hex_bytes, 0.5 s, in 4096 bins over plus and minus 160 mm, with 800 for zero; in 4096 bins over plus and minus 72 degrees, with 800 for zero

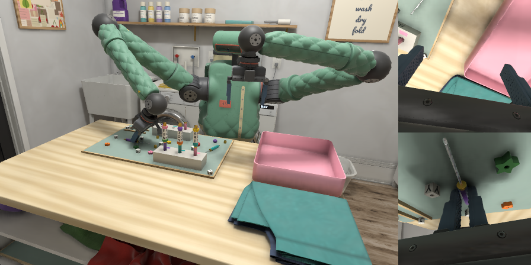R -268 435 1027, -51 83 23, -31 7 -95, 12. L 174 218 893, 0 100 0, 100 0 -5, 110. Camera 1322, 1 36 93, 100 -3 0

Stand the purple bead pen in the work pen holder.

7BC7C076E80983C7C1ECA7FC7FF803800800800000
